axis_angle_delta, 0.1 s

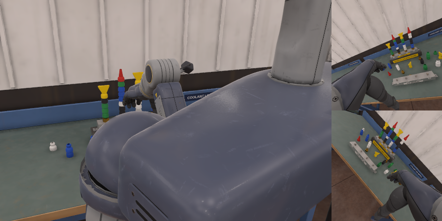R 408 -419 1106, 0 0 -100, 100 0 0, 96, tips 15 -12 123, 21 106 124, 4 106 125, -13 107 122, -28 104 102. L 528 -103 1191, 21 -22 -95, -98 0 -21, 96, tips 15 12 123, 21 -106 124, 4 -106 125, -13 -107 122, -28 -104 102. Base. Camera -157 357 1555, 72 -56 -40, -61 -79 2

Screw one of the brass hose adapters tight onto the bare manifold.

right position: 0.0 0.0 0.0; rotation: -0.76 -0.45 0.47 0.1
left position: 0.5 -1.6 3.4; rotation: -0.68 -0.65 -0.34 5.9
